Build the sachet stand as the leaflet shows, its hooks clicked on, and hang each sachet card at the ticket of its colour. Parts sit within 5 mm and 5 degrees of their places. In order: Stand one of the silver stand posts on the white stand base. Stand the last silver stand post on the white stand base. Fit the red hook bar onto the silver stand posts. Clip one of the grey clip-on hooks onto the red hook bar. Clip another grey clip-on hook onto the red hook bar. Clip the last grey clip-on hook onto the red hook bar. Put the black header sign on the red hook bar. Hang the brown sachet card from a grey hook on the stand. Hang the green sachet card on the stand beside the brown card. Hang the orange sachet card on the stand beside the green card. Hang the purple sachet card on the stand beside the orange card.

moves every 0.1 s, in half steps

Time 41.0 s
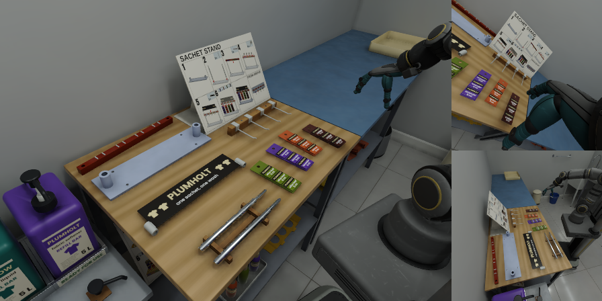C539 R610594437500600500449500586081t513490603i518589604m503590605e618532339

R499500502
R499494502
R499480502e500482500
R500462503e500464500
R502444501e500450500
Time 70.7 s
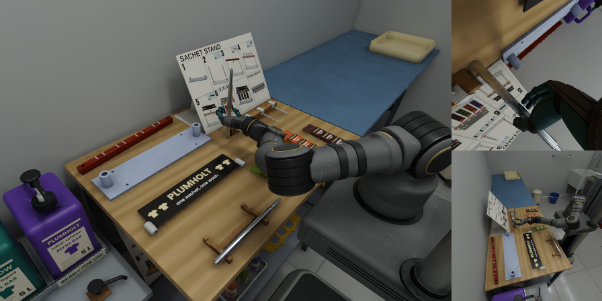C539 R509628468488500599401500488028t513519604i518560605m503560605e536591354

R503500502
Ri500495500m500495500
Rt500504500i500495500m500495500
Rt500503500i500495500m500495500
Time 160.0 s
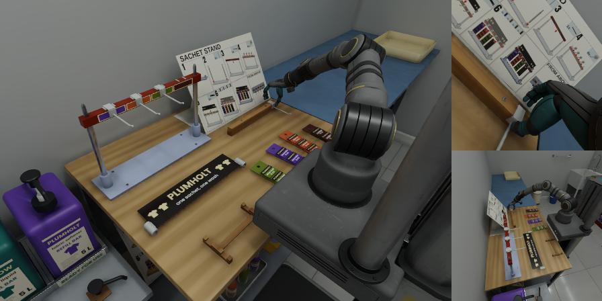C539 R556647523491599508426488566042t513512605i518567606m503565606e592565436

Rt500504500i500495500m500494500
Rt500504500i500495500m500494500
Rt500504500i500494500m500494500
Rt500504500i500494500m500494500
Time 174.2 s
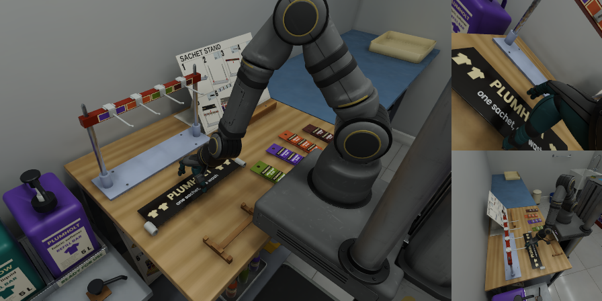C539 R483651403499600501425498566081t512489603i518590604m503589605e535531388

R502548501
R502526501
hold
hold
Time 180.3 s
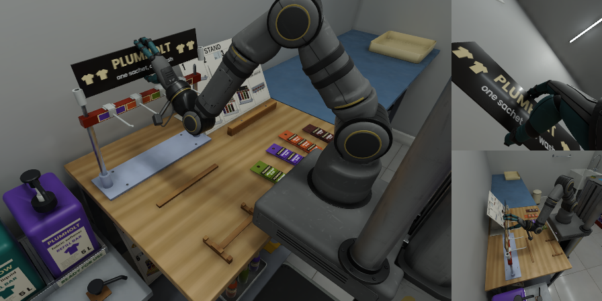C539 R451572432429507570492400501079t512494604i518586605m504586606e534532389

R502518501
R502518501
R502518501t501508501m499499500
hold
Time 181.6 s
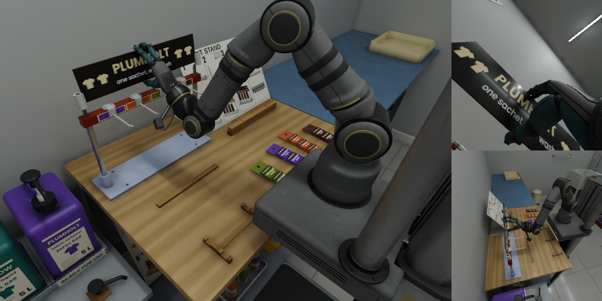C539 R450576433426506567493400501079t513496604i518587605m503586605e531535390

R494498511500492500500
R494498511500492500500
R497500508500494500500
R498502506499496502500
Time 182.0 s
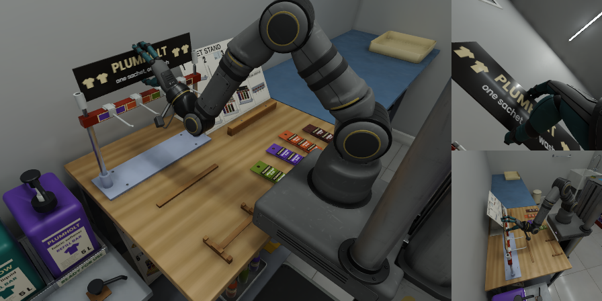C539 R449576434423506564493400501079t513496604i518587605m503586605e531535391

R500504503498498503500
R502504504498500503500
R503506502495500504500
R503506502495500504500
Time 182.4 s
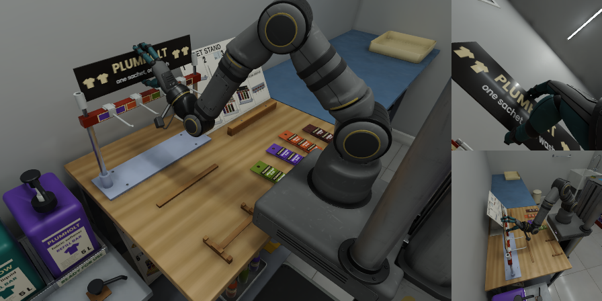C539 R449577434423506563495400503079t513496604i518587605m503586605e531536392

R503506502
hold
hold
hold
R502500501502504501500
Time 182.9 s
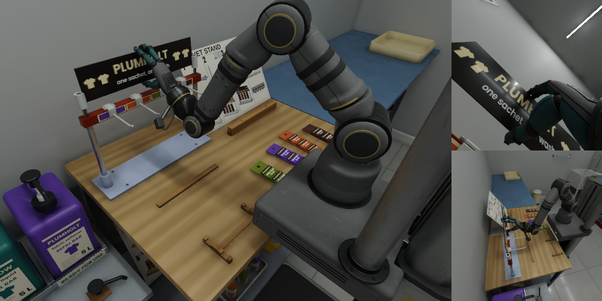C539 R449578435423506563496400504079t513496604i518587605m503586605e530536392

R500502500502508501500
R500506500502512501500
R501508498503514502500
R503514500505512504500
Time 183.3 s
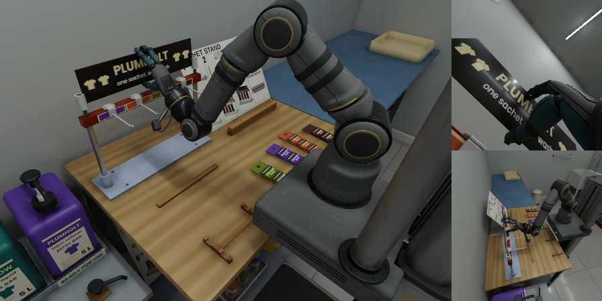C539 R449579434427504568497400503079t513496604i518587605m503586605e529538392

R503520500505508506500
R503524500505506506500
R503524500505502506500
R503516500
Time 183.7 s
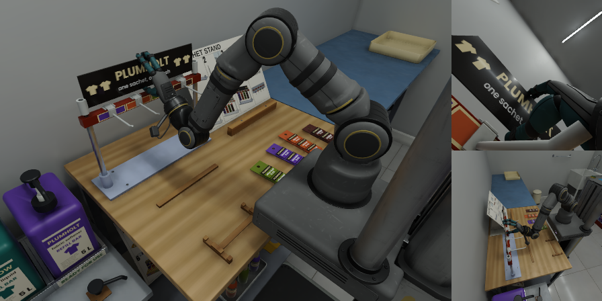C539 R450582434429499570501400500079t513495604i518587605m503586605e525542392

hold
hold
R502500501
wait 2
R502498501t500503501i500497501m500499500
R502496501t500501500i500499500m500500501
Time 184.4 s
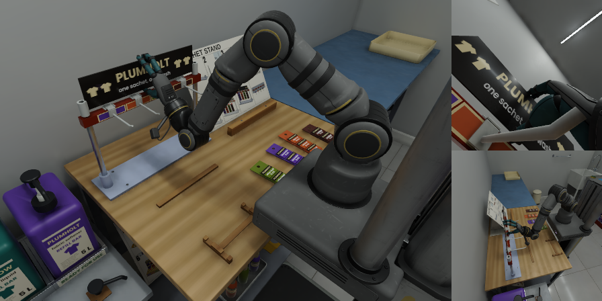C539 R450583434429499570501400499080t513494604i518587605m503586605e525543393

R503494500t500499500i500501500m500501500
R508494496t500499500i500502499m500502500
R514494488t500498500i500502499m500502499
R519496485t500498500i500502499m500502500
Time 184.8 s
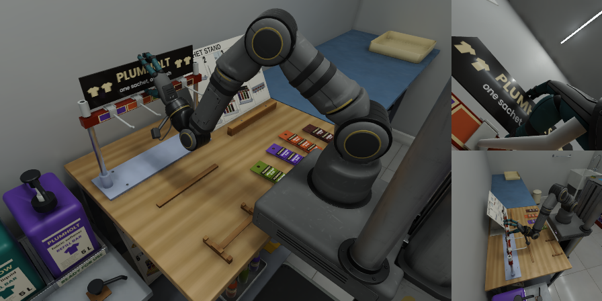C539 R451582433429499570501400499081t512491603i518587605m503588605e525542392

R517496485t500497500
hold
hold
R502500501t501500500
hold
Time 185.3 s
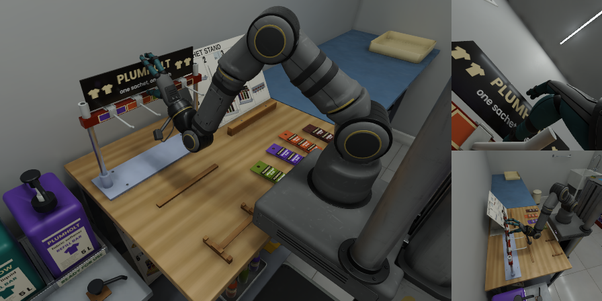C539 R453582431429499570501400499081t513490603i518588605m503589606e526541392

hold
hold
hold
Rt499498499i500502499
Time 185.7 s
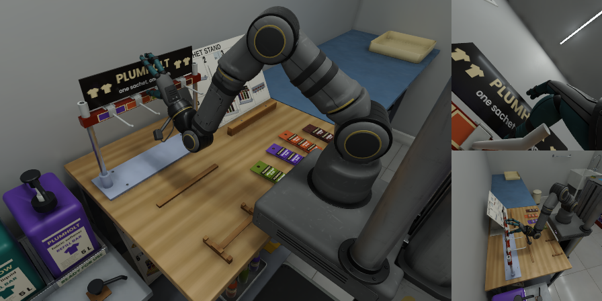C539 R453582431429499570501400499081t513490603i518588605m503589606e526541392

Rt499499500
hold
R512496494t500504501i500499500
R531492479497502500500m500497500
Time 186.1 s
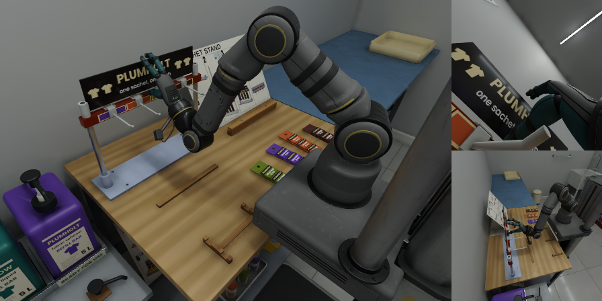C539 R453582431429499570501400499081t513490603i518586605m503589606e526541392

R552480482490508500500t500503501i500501500
R566464502477516500500
R573450526467524500500i500503499
R577444541462528501500
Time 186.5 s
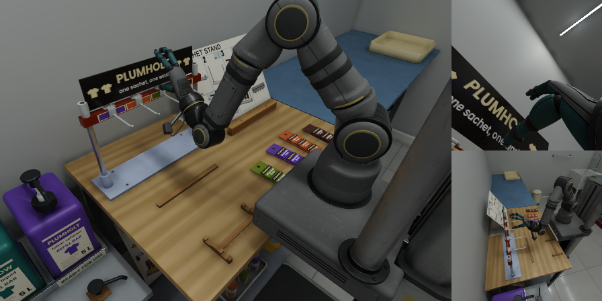C539 R464576431435508576501401511080t513493604i518585606m503586606e533533390

R578442547459530501500
R580444551457530500500
R581450552457530500500
R586460553457530500500
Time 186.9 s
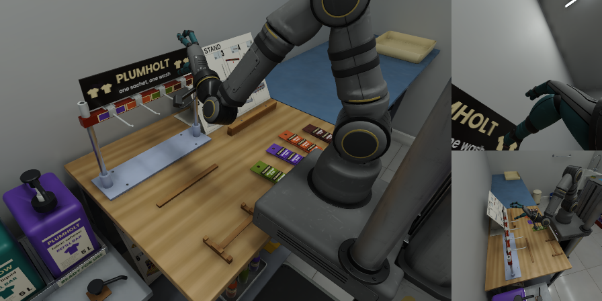C539 R477568439448526581505406534080t513493604i518584606m503586606e549522386

R589472555457530500500
R592484557457530500500
R595496560457530500500
R600508564457530500500
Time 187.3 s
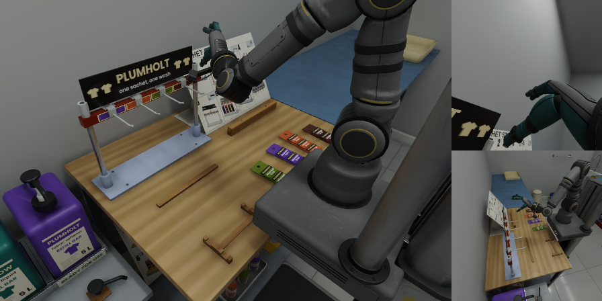C539 R492567448461545580512416553080t513493604i518584606m503586606e564517380

R605522567457530500500
R608534570458530499500
R611544572458530499500
R613550573457530500500
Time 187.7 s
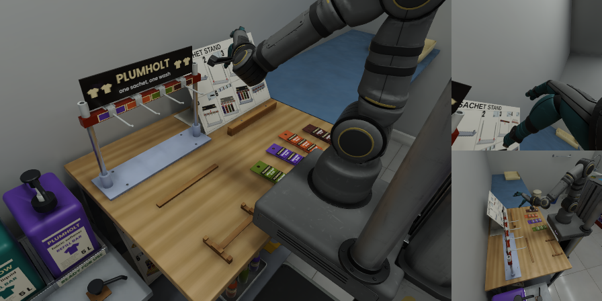C539 R510573459474563573522430568080t513493604i518584606m503586606e572516376

R614556572457530500500
R614558572457528500500
R614562569458528499500
R615564567460528500500
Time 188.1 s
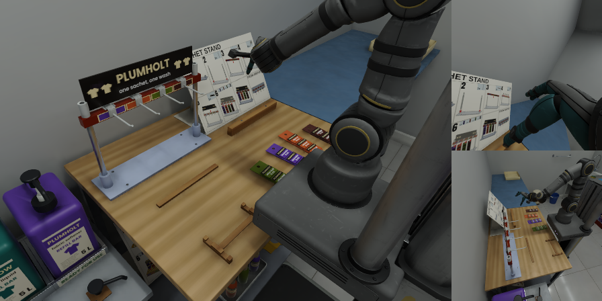C539 R528583470485579559534448578080t513493604i518584606m503586606e575515376

R614570562460528500500
R612574558463528499500
R611580552463526499500
R610586546463526499500
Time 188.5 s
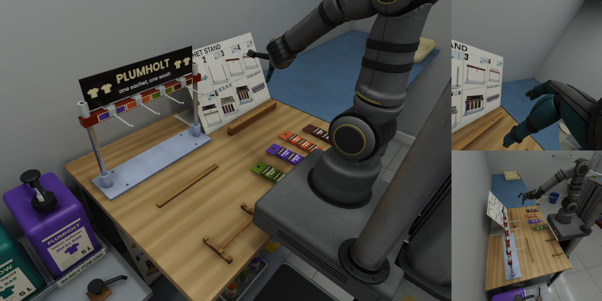C539 R547595479493590543546465582080t513493604i518584606m503586606e572516381

R610592541466524499500
R608594537467524500500
R605598530468522499500
R603602526470522500500
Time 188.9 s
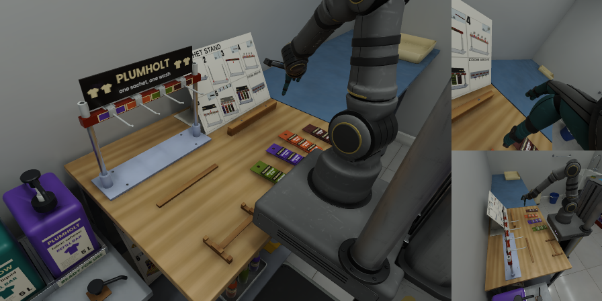C539 R564611484497596526556480580080t513493604i518584606m503586606e567518391

R600606521470520500500
R601608519472520501500
R599608518473520499500
R601608516473520499500
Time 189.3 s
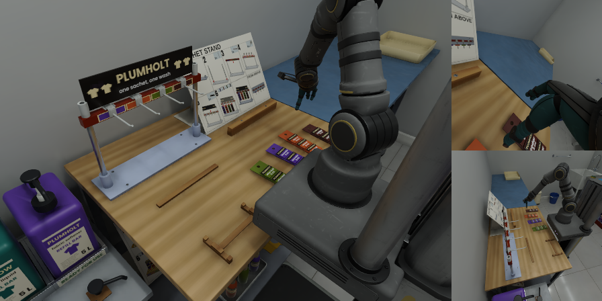C539 R581629486499599510565493575080t513493604i518584606m503586606e563524406

R586600513476518499500
R564586508483512499500
R538562506490508500500
R518536503
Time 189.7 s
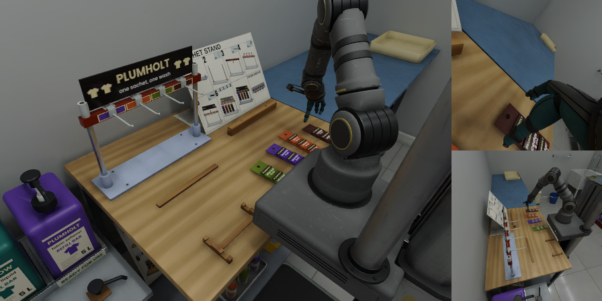C539 R590641488500600501570499571080t513493604i518584606m503586606e564533419

R506516502497502500500
hold
hold
hold
hold
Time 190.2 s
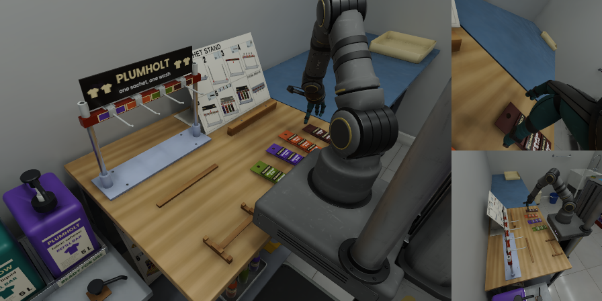C539 R591643488500600500571500571080t513493604i518584606m503586606e564534420

B499500500
B490500500
B475501500
B462501501
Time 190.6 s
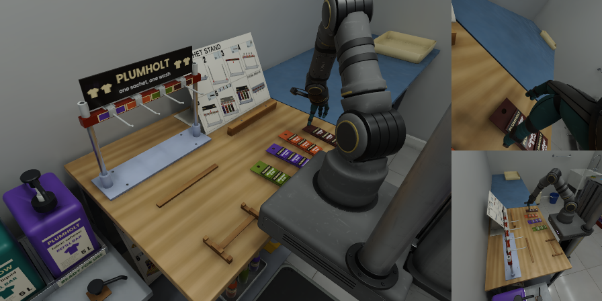C539 R595643484500600500571500571080t513493604i518584606m503586606e568534417

B458501501
B464500501
B478500500
hold
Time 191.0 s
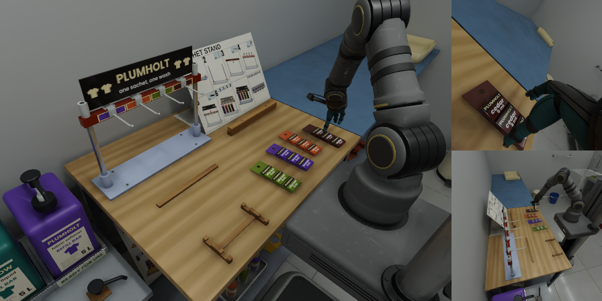C539 R606643474499600500570500571080t513493604i518584606m503586606e578534407

hold
hold
hold
hold
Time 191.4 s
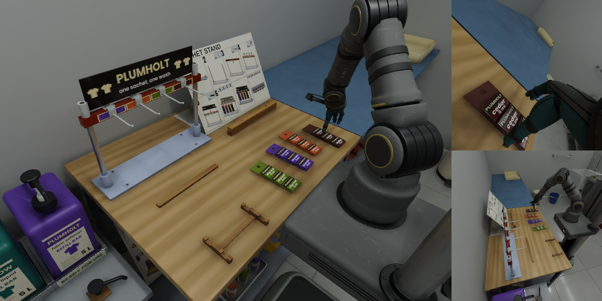C539 R605643475500600500570500571080t513493604i518584606m503586606e578534407

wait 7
R498500499
hold
hold
hold
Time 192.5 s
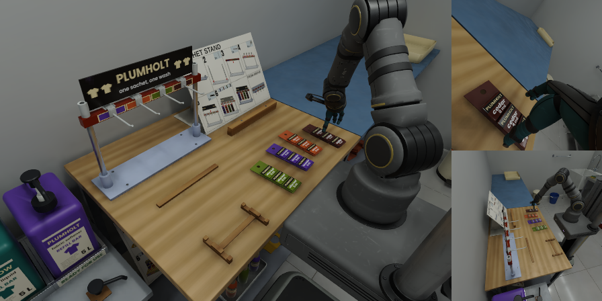C539 R605643475500600500571500571080t513493604i518584606m503586606e578534407

R496524499t500503500i500501499m500498499
R492550497t500505500i500499499m500496499
R492568497t500505500i500499499m500496500
R495568496t500504500i500501499m500494500
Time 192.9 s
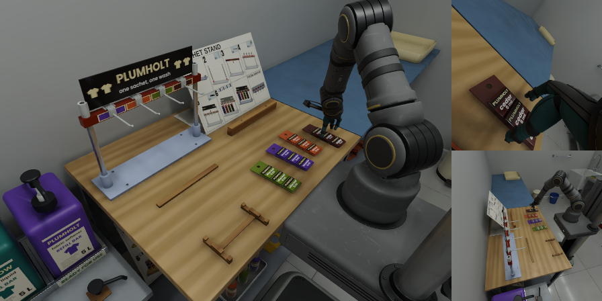C539 R604651474500600500571501571071t513498605i517580607m503582605e575538410

R498548499t500505500m500494501
Rt500505500i500503498m500495500
R499510502t500505500i500508498m500495500
Rt500505500m500495500
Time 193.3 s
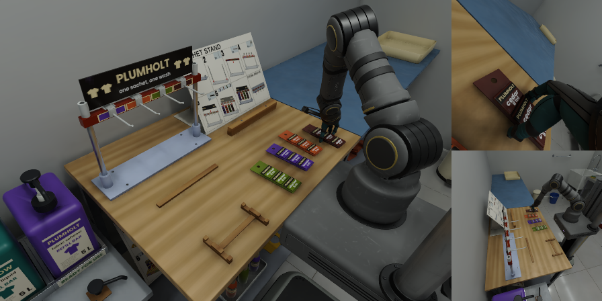C539 R604655474500600500571500571064t513504605i517583606m503577605e570543413

Rt500504500m500495500
Rt500504500m500495500
Rt500504500m500495500
Rt500499500m501500500
Rt500504500i500497501m500498500
Rt500509500i500494502m500497500
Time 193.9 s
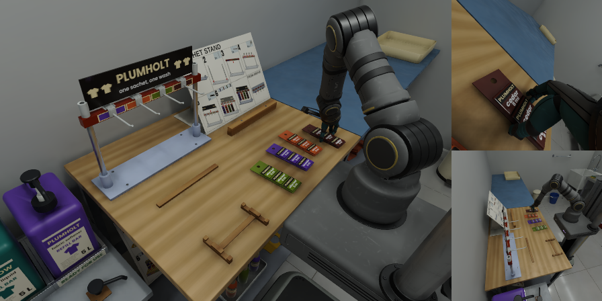C539 R604655474500600500571500571061t513507605i517586605m503575605e570544413

Rt501513499i500492502m500495500
hold
Rt500510499i500495501m501493500
Rt499510499m501491499
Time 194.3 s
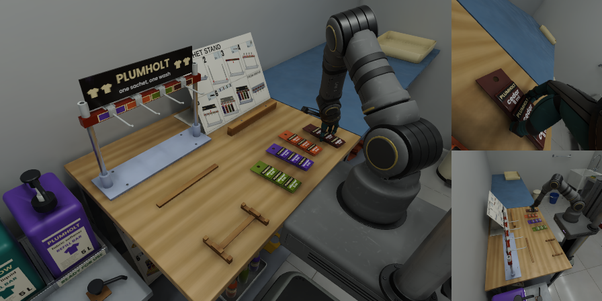C539 R604655474500600500571500571055t514510605i517579607m503576605e570544413

hold
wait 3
R494478498502500501500
R482458497503500502500
R449440491510500510500
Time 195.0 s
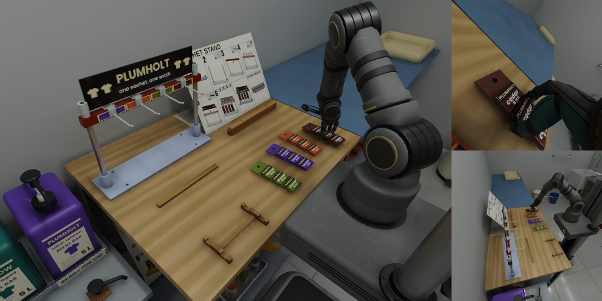C539 R602652474499600501571500571054t513510605i517578607m503576605e571542411

R417436484515500517500
R390438479520500523500
R380440476523498525500
R378442475525498527500
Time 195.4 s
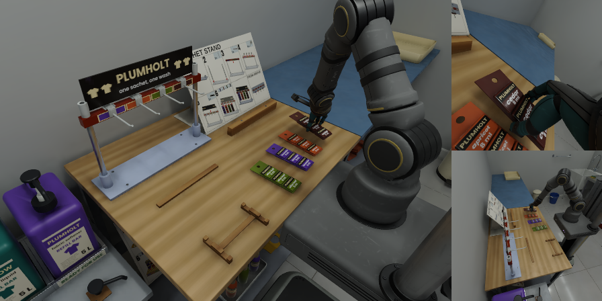C539 R585642471487598513570500571054t513510605i517578607m503576605e568533401

R377444474525498527500
R376446471524500528500
R374448467524500528500
R373452462524498528500
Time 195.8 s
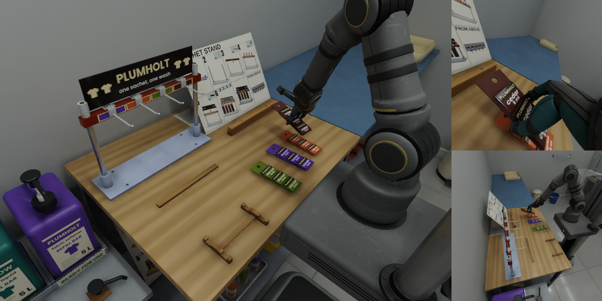C539 R564633467473593526570501571054t513510605i517578607m503576605e569526392

R374456454525498527500
R375462450525498527500
R376464446525498527500
R376470441525498527500t499510499i501500500
